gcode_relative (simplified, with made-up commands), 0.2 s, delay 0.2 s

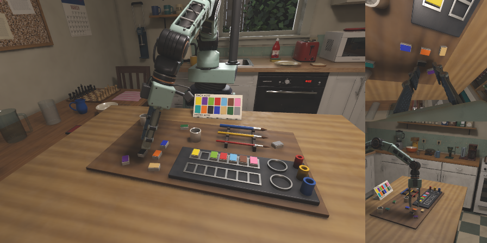R 740 -44 82, 18 -31 -93, 85 53 -1, 42. Base. Camera 1168 230 383, -84 -30 -45, -32 95 -4

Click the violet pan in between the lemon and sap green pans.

G91 G1 X14.8 Y-14.9 Z-5.4
